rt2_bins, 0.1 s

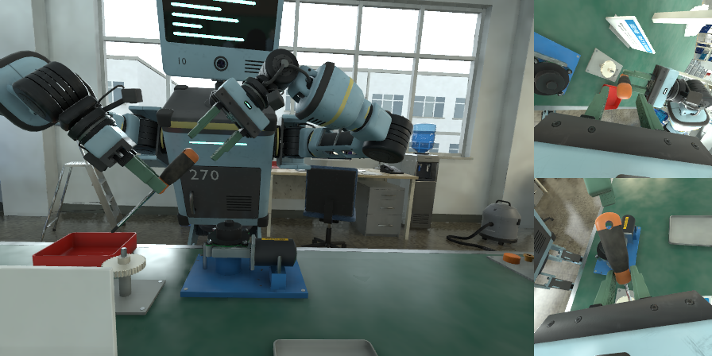R 497 -69 227, -24 66 -71, 94 34 0, 26. L 471 14 302, 24 -66 -72, 25 -67 70, 48. Base. Camera 995 104 318, -99 6 -15, 5 100 4

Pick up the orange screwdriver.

0 128 128 128 128 128 128 255 128 128 128 128 128 128 143 128 127 128
